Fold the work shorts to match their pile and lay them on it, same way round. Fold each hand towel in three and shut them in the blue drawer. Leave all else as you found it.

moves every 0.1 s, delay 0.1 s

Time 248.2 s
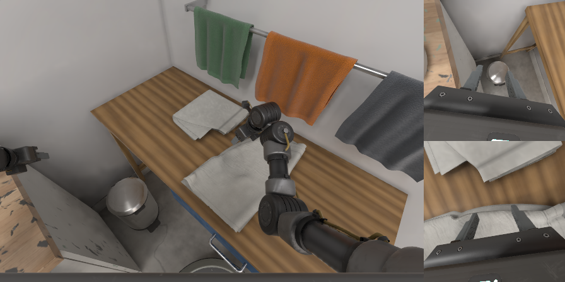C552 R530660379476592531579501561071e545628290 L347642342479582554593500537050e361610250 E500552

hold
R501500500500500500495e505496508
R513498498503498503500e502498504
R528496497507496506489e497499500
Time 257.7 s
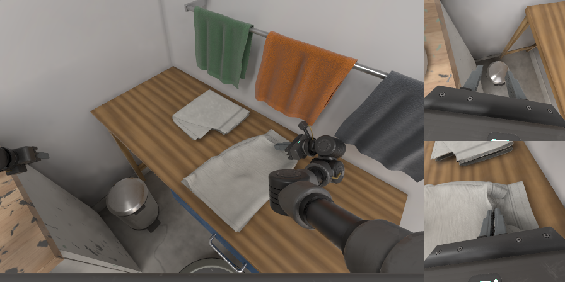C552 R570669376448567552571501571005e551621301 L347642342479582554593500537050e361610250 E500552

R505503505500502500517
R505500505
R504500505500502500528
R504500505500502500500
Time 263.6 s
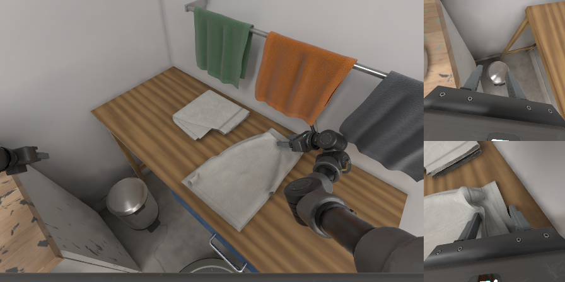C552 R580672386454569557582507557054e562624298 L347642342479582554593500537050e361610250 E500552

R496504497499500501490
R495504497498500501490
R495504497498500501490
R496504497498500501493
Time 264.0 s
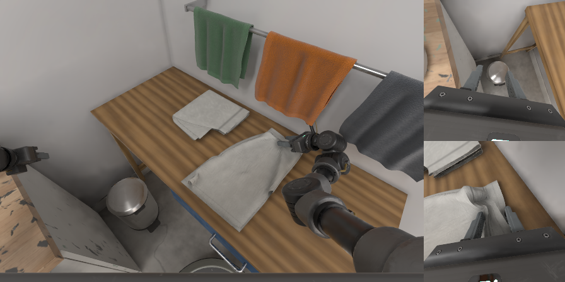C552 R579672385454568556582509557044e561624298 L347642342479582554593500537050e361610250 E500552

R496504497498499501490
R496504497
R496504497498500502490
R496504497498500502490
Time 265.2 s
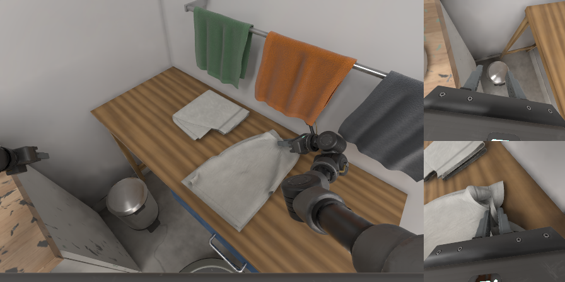C552 R576672383448567553581519556016e559622300 L347642342479582554593500537050e361610250 E500552

R495505498498499501492
R497504499499499501494
R498504499499500501495
hold
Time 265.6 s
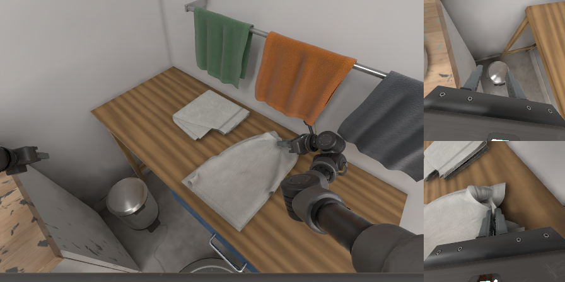C552 R575672383447567552580520556007e560622301 L347642342479582554593500537050e361610250 E500552

hold
hold
hold
R499504500e512505494
Re521508491
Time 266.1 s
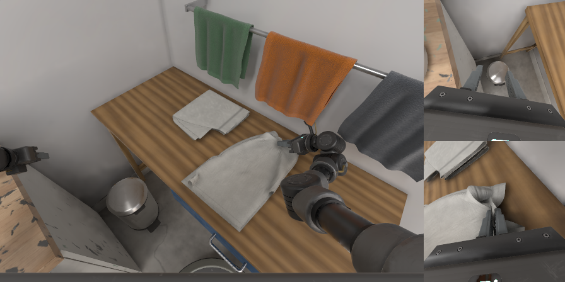C552 R575672383447567552580521556007e561622300 L347642342479582554593500537050e361610250 E500552

Re526509490
Re525508490
Re526508489
Re527507489
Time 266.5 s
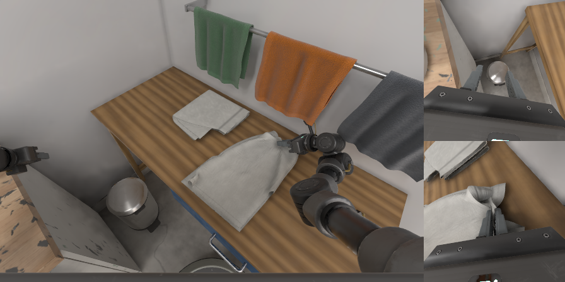C552 R575672383447567552580521556007e571625297 L347642342479582554593500537050e361610250 E500552

Re526505489
Re526504489
Re525503489
Re525502490
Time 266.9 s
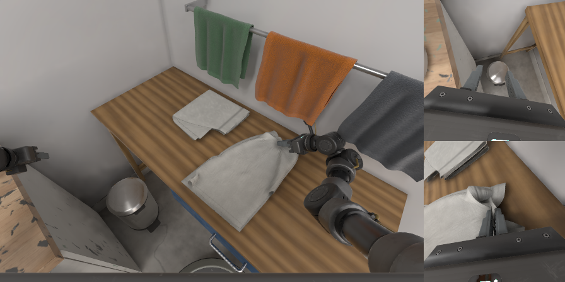C552 R575672383447567552580521556007e581627293 L347642342479582554593500537050e361610250 E500552

Re525500490
Re526499491
Re526497492
Re525496492
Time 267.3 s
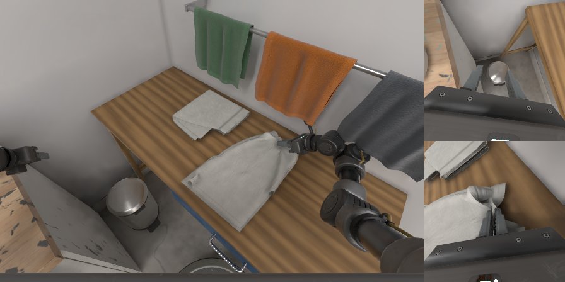C552 R575672383447567552580521556007e591626290 L347642342479582554593500537050e361610250 E500552

Re524495493
Re525494494
Re525492495
Re524490496
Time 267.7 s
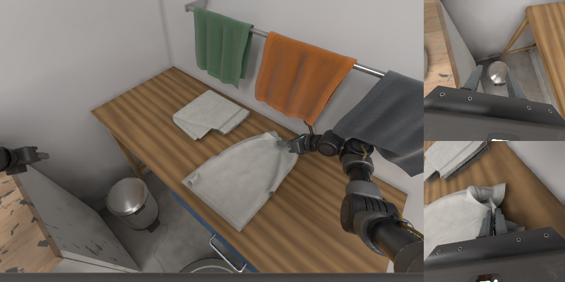C552 R575672383447567552580521556007e601623287 L347642342479582554593500537050e361610250 E500552

Re524489497
Re523488498
Re522486499
R498502498e517489498
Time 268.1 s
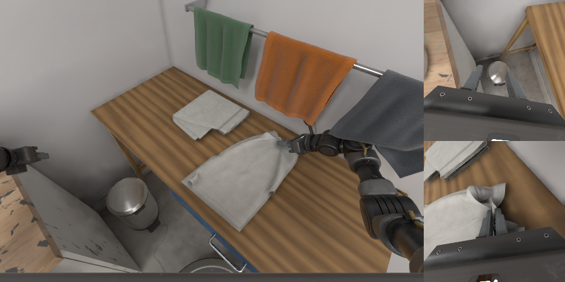C552 R575672383447567552580521556007e610619287 L347642342479582554593500537050e361610250 E500552

R497498496500499499500
R494492493
R492485490501499498500
R491481488502499498500
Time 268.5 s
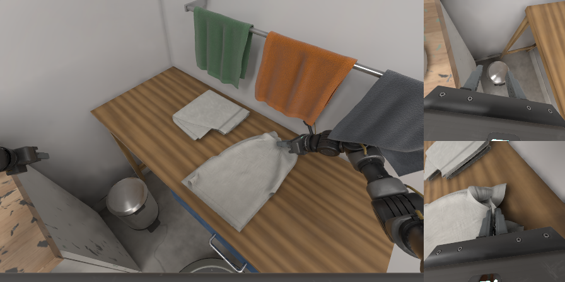C552 R573671381447567551580520557007e613618283 L347643342479582554593500537050e361610249 E500552

R490480487
R490481487502499499500
R490482488502499499500
R489483487502498498500
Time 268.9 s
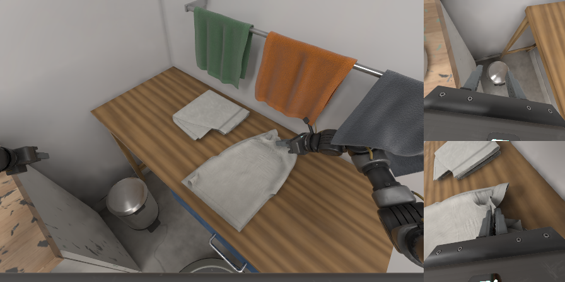C552 R569663376448567552580516558007e616620278 L347642342479582554593500537050e361610250 E500552

R489484486
R488484485502498498500
R488484486502499498500
R488484486502499498500
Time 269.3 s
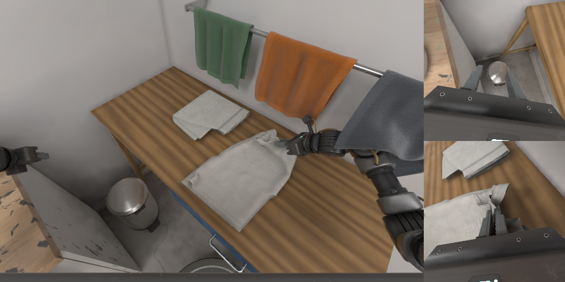C552 R564656370448567553579513560007e617620275 L347643342479582554593500537050e361610250 E500552

R488485485502499499500
R487486484502498499500
R486487483502498498500
R488488486502498498500
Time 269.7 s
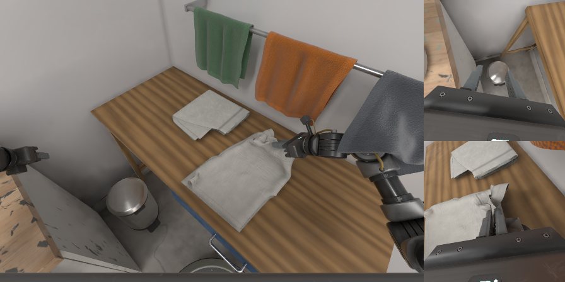C552 R559650364449567554578510562007e618621272 L347643342479582554593500537050e361610250 E500552

R490491488
R494495493
hold
hold
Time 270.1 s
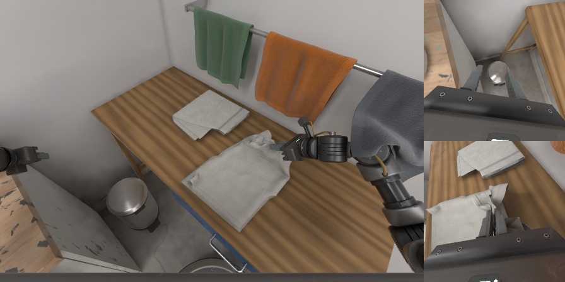C552 R556647360449567554577508563007e619621271 L347643342479582554593500537050e361610250 E500552

hold
hold
hold
R500499499501500499500
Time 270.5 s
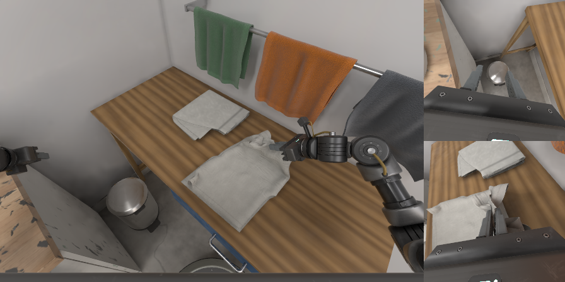C552 R556647360449567554577508563007e619621271 L347643342479582554593500537050e361610250 E500552

hold
hold
hold
hold
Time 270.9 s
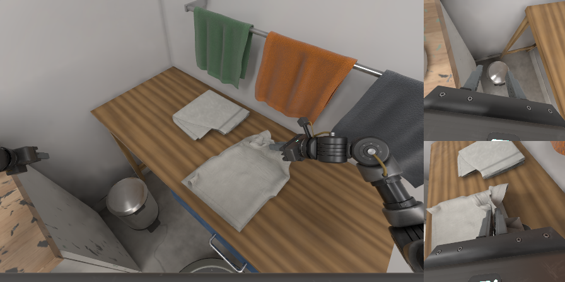C552 R556647360449567555577507563007e619621271 L347643342479582554593500537050e361610250 E500552

hold
hold
hold
hold
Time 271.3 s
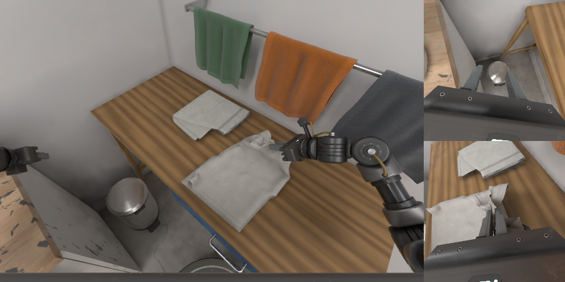C552 R556647360450567555577507563007e619621271 L347643342479582554593500537050e361610250 E500552

hold
hold
hold
hold
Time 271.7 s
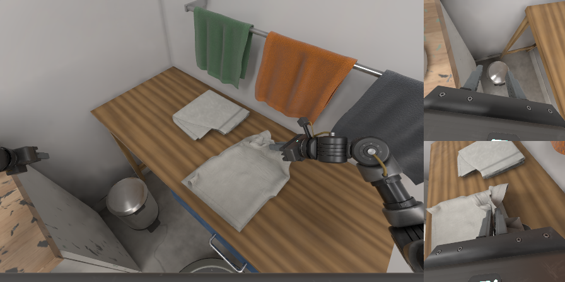C552 R556647360450567555577507563007e619621271 L347643342479582554593500537050e361610250 E500552

hold
hold
hold
hold
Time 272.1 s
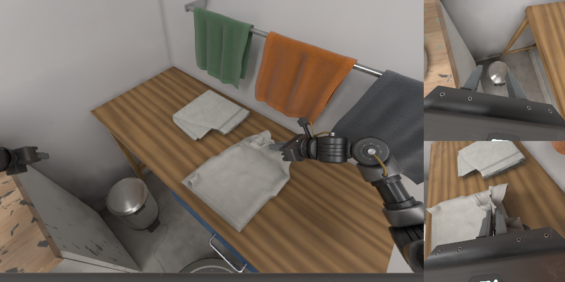C552 R556647360450567555577507563007e619621271 L347643342479582554593500537050e361610250 E500552

hold
hold
hold
hold
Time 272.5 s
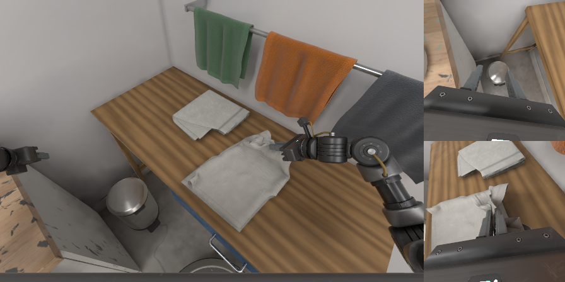C552 R556647360450567555577507563007e619621271 L347643342479582554593500537050e361610250 E500552

hold
hold
hold
hold
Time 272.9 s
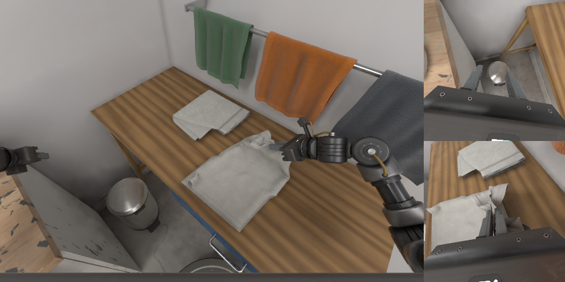C552 R556647360450567555577507563007e619621271 L347643342479582554593500537050e361610250 E500552

hold
hold
hold
hold
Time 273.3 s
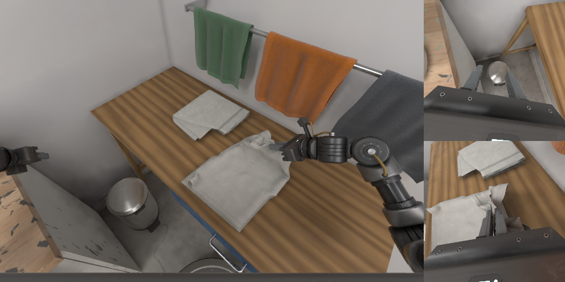C552 R556647360450567555577507563007e619621271 L347643342479582554593500537050e361610250 E500552

hold
hold
hold
hold
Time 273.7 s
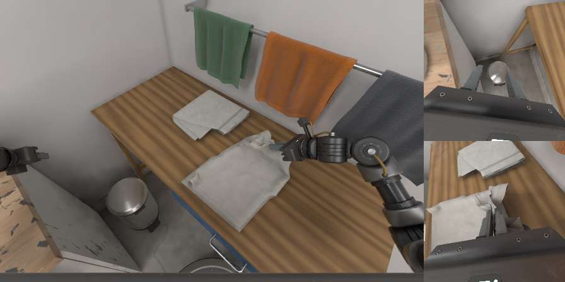C552 R556647360450567555577507563007e619621271 L347643342479582554593500537050e361610250 E500552

hold
hold
R497497496
R493495492501499499500
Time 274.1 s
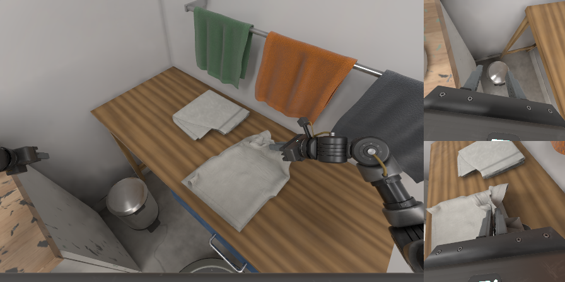C552 R556647360450567555577507563007e619621271 L347643342479582554593500537050e361610250 E500552

R488492486502499498500
R485491482503498498500
R483490479503498498500
R484492479503498498500
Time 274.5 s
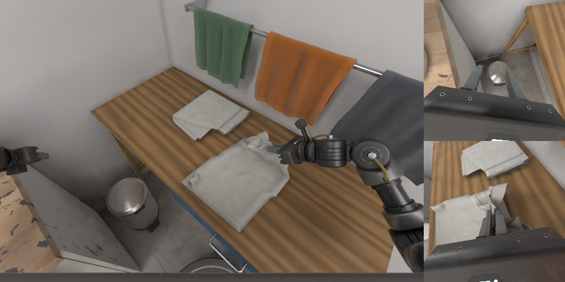C552 R551644354450566556576503565007e619622269 L347643342479582554593500537050e361610250 E500552

R484494480503498498500
R483495480503498498500
R483496480503498498500
R483497480502498498500
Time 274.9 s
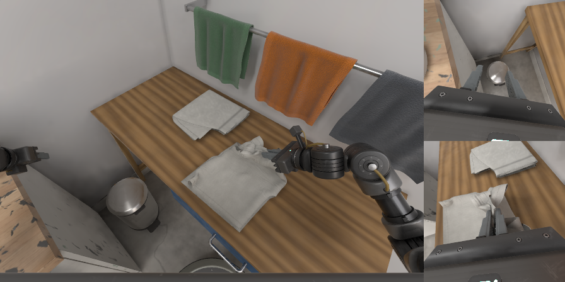C552 R544642346450565557575499566007e617624267 L347643342479582554593500537050e361610250 E500552

R483498480502498498500
R484499480503498498500
R484501480503498498500
R484503480502499498500
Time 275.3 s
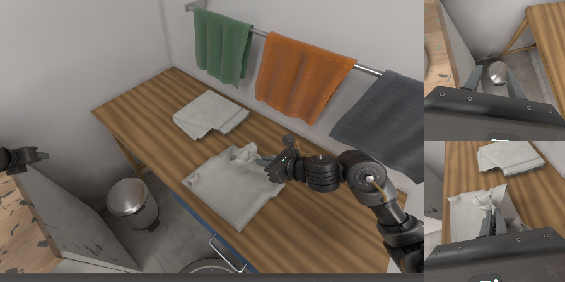C552 R538641338451565558573494568007e615627264 L347643342479582554593500537050e361610249 E500552

R483505480502499498500
R483507480502498498500
R483509480503498498500
R484509480503498497500
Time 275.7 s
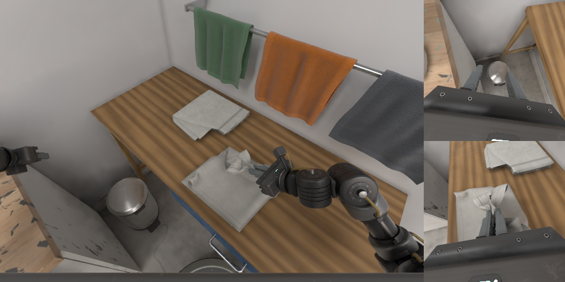C552 R531643330451564559571490570007e609632257 L347643342479582554593500537050e361610249 E500552

R484511480
R484511481503498498500
R484512482503499498500e457522447
R484512481503499498500e450519443
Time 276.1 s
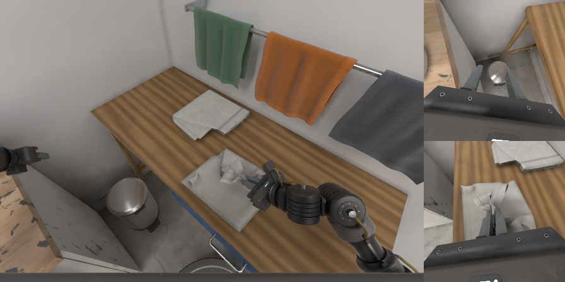C552 R524648322452564560569486571007e597640241 L347643342479582554593500537050e361610249 E500552

R485512482503499498500e446513442
R486512483503498498500e443506441
R487514483503498497500e439500442
R487515484e438494445
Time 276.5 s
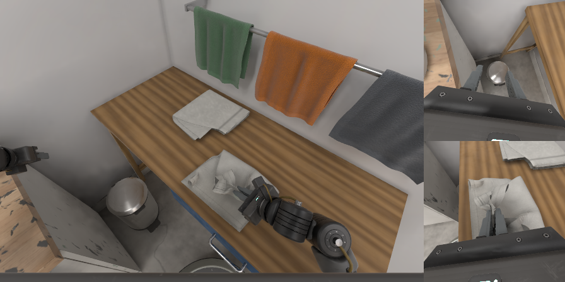C552 R518653315452563561567482572007e575643219 L347642342479582554593500537050e361610250 E500552

R487516484503499497500e441488450
R486517485503498497500e446484456
R487518485503498497500
R489518486503499498500e469484470
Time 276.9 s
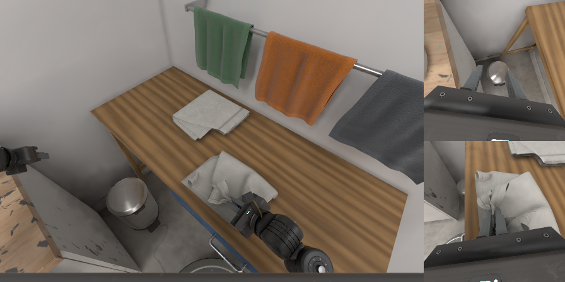C552 R513660309453563562565477573007e554638201 L347643342479582554593500537050e361610250 E500552

R491516488502499498500e484488478
R493512491502499498500e494493487
R497506495
R499503498
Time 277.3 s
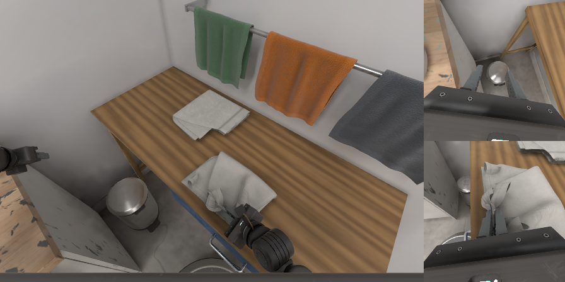C552 R509666305453562563563474573007e550635195 L347642342479582554593500537050e361610250 E500552

R500500500
hold
hold
hold
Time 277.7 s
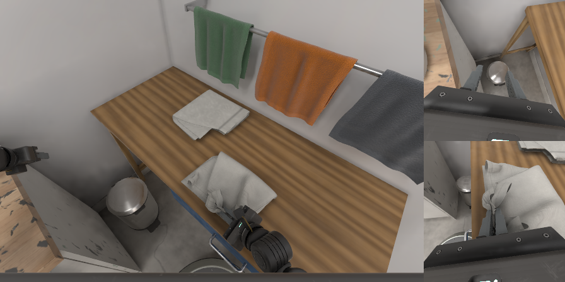C552 R509666305453562563563473573007e550635195 L347642342479582554593500537050e361610250 E500552

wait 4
R500500500500500500505
R500501500500500500503
R500501499499500500513
R500501499
R500501499500500500518
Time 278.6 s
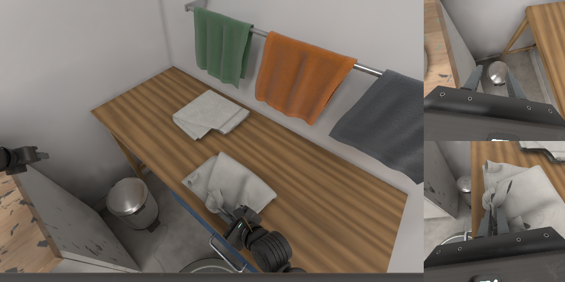C552 R509666305453562563563474573018e550635195 L347642342479582554593500537050e361610250 E500552

hold
R500501500500500501510
R500501500
R501501499
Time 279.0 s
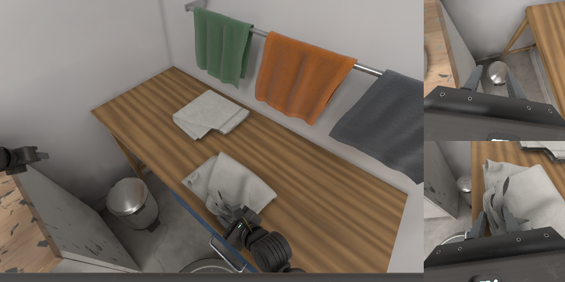C552 R509667304453562563564474573039e551635195 L347642342479582554593500537050e361610250 E500552

R503495497
R505489496
R505486495
R506486495
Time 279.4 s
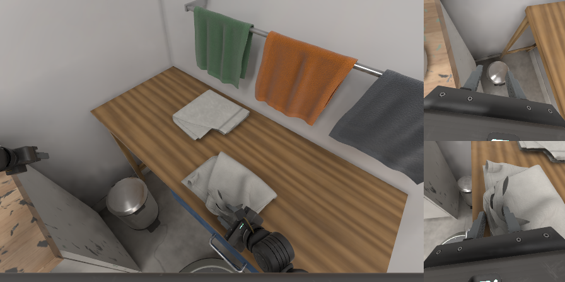C552 R510664303453562563564474573039e553635194 L347642342479582554593500537050e361610250 E500552

R506486494
R506486495
R504491497
hold
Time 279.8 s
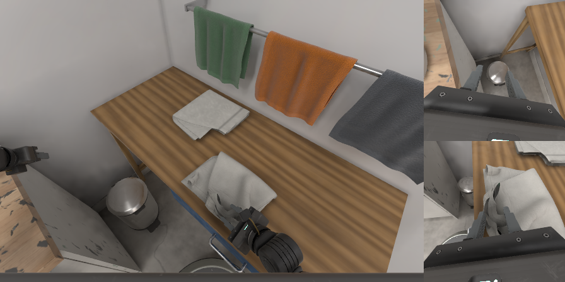C552 R513659301453562563564474573039e557635193 L347642342479582554593500537050e361610250 E500552

hold
hold
hold
hold
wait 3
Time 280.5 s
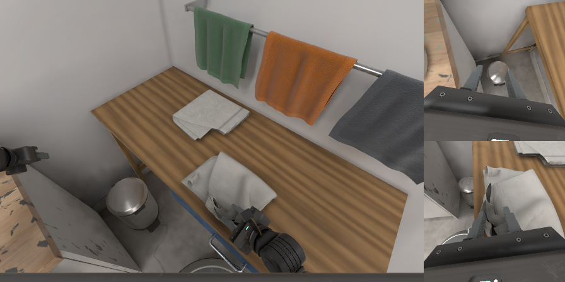C552 R513658301453562563564474573039e557635193 L347642342479582554593500537050e361610250 E500552

hold
R497503504497500501515
R495507507493500503530
R494510509492500504500
R496512507492500503500
R495513505492500503500
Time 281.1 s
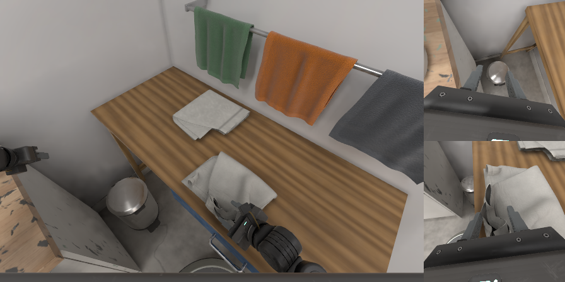C552 R511661304451565558565483574069e564639203 L347642342479582554593500537050e361610250 E500552

R495513502493500502500
R495513501493500502500
R495514499494500502500
R494509496496500502500
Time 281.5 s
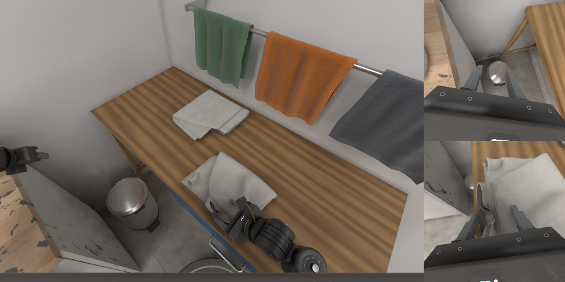C552 R509667305449569551565492575069e569642210 L347642342479582554593500537050e361610250 E500552

R492505492
R491501490
R491501489
R492501490
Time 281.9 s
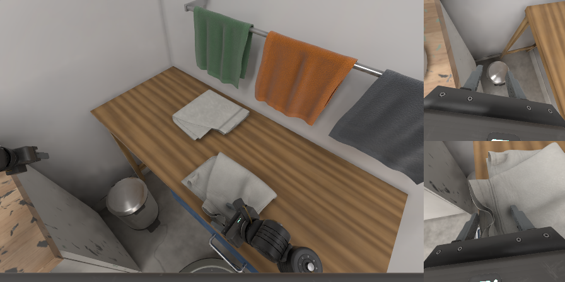C552 R506669302448569550565495576070e564641206 L347642342479582554593500537050e361610250 E500552

R492501490500500500497
R492501491
R492501490500500500496
R491501490
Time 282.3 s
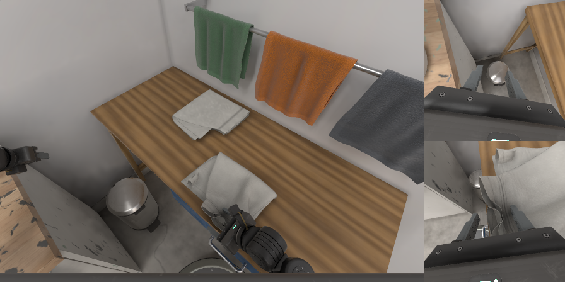C552 R503669298448569550565495576066e558638199 L347642342479582554593500537050e361610250 E500552

R491501490500500500497
R492501490
R493501491
R495501494e496495492
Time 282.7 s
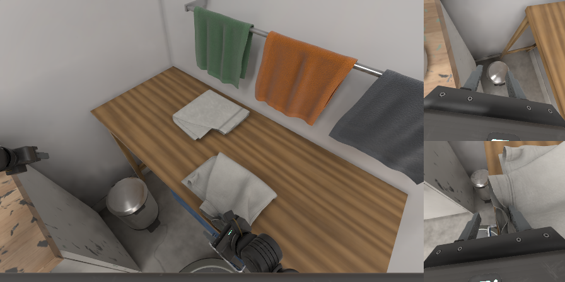C552 R499669294448570549565495576063e553634194 L347642342479582554593500537050e361610250 E500552

Re510501501
R499500499500500500497e520505506
R498501497e513503502
R495500494e499497494
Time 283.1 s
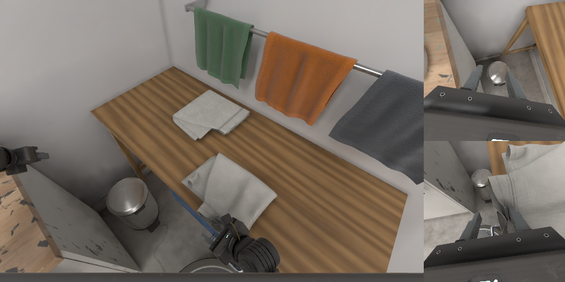C552 R498670293448570550565495576060e557635194 L347643342479582554593500537050e361610250 E500552

R497494493e495495492
R502485494e499497494
R507479496e504499497
R508478498e506500500
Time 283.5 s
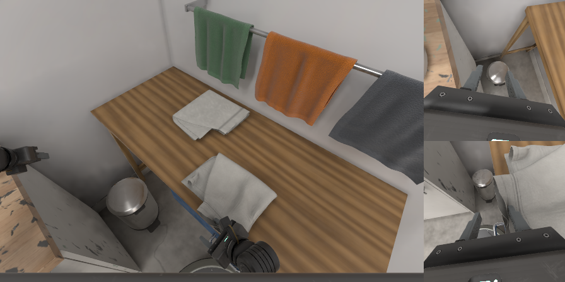C552 R498666290448570550565495576060e557634192 L347643342479582554593500537050e361610250 E500552

R506484499e505501501
Re503501501
hold
hold
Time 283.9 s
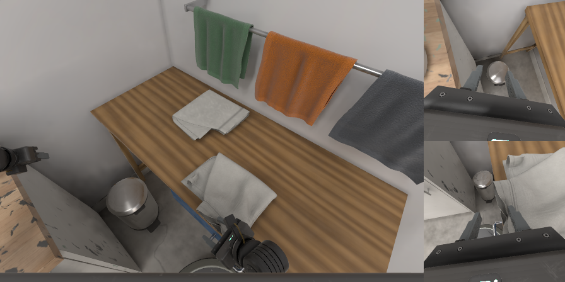C552 R500661290448569550565495576060e558634192 L347642342479582554593500537050e361610250 E500552

hold
R506498508500503500500
R514496517499506500500
R523494528498510500500
